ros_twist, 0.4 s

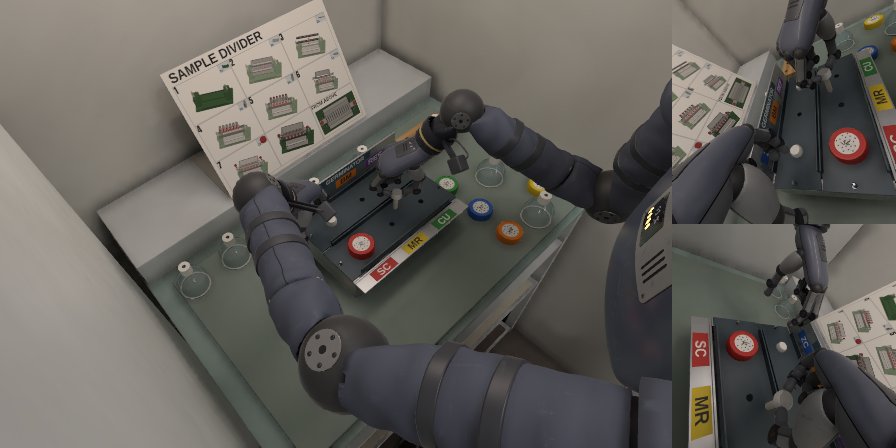R 460 -226 142, 0 0 -100, 91 41 0, 10, tips 17 29 107, 18 63 108, 7 45 63, -10 42 56, -22 42 51. L 584 -93 148, -5 0 -100, -6 100 0, 68, tips 15 -5 125, 24 -88 125, 7 -88 125, -10 -40 66, -22 -39 60. Base. Camera 294 348 836, 29 -53 -80, -91 -40 -6

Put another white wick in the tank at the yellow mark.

right_twist: {linear: {x: -0.003, y: 0.047, z: -0.023}, angular: {x: -0.01, y: 0.00, z: 0.03}}
right_gripper: {position: 0.000}
right_thumb: {thumb_x: 0.000, thumb_y: 0.000, thumb_z: 0.000}
right_index: {index_x: 0.000, index_y: 0.000, index_z: 0.000}
right_middle: {middle_x: 0.000, middle_y: 0.000, middle_z: 0.000}
right_ring: {ring_x: 0.000, ring_y: 0.000, ring_z: 0.000}
right_little: {little_x: 0.000, little_y: 0.000, little_z: 0.000}
left_twist: {linear: {x: 0.000, y: 0.000, z: 0.000}, angular: {x: 0.00, y: 0.00, z: 0.00}}
left_gripper: {position: 0.069}
left_thumb: {thumb_x: 0.000, thumb_y: 0.000, thumb_z: 0.000}
left_index: {index_x: 0.000, index_y: 0.000, index_z: 0.000}
left_middle: {middle_x: 0.000, middle_y: 0.000, middle_z: 0.000}
left_ring: {ring_x: 0.000, ring_y: 0.000, ring_z: 0.000}
left_little: {little_x: 0.000, little_y: 0.000, little_z: 0.000}
cmd_vel: {linear: {x: 0.000, y: 0.000}, angular: {z: 0.000}}
